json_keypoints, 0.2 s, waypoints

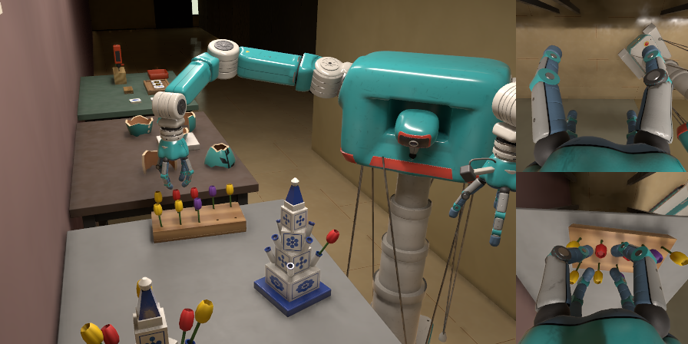R 429 -566 131, -1 0 -100, -3 100 0, 39, tips 0 -26 123, 26 0 123, 0 26 123, -26 0 123. L 521 218 249, 0 0 -100, 0 -100 0, 126, tips 0 73 123, 73 0 123, 0 -73 123, -73 0 123. Base. Camera 1396 175 679, -82 -41 -40, -45 89 0
{"right": {"points": [430.3, -565.4, 250.6, 430.3, -594.9, 130.6, 428.3, -536.1, 130.6], "thumb": [0.0, -25.9, 123.0], "index": [25.9, 0.0, 122.9], "middle": [0.0, 26.3, 123.3], "ring": [-25.8, 0.0, 123.4]}, "left": {"points": [520.7, 217.7, 368.8, 520.7, 144.7, 248.8, 520.5, 290.8, 248.8], "thumb": [0.0, 72.7, 123.1], "index": [72.8, 0.0, 123.1], "middle": [0.0, -72.8, 123.1], "ring": [-72.8, 0.0, 123.1]}, "base": [0.0, 0.0, 0.000]}

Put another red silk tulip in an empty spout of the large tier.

{"right": {"points": [432.9, -564.5, 237.2, 432.7, -589.3, 117.2, 431.0, -540.0, 117.2], "thumb": [0.0, -20.9, 123.0], "index": [21.8, 0.0, 122.9], "middle": [0.0, 21.3, 123.3], "ring": [-20.9, 0.0, 123.4]}, "left": {"points": [520.6, 217.7, 368.7, 520.7, 144.6, 248.7, 520.4, 290.7, 248.7]}, "base": [-0.1, 0.0, 0.000]}
